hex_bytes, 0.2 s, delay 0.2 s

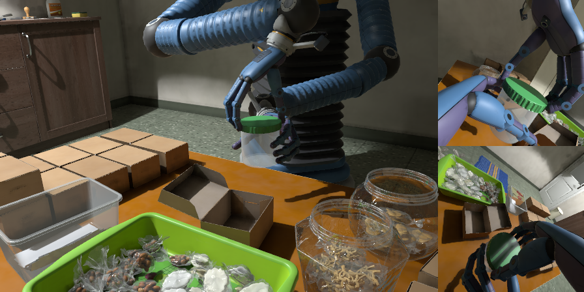R 94 236 811, 8 100 2, -96 9 -28, 86, tips 16 4 147, 24 106 141, 7 105 141, -11 100 138. L 78 296 800, -53 25 -81, -80 16 58, 86, tips 17 14 143, 24 -86 145, 2 -86 143, -19 -85 140. Camera 434, -1 34 94, 100 3 0

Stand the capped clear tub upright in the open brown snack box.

7FD7F77F78078068346308008008008008008008008008008037E28018007FE800801800800648800800800800800800800800800800800800
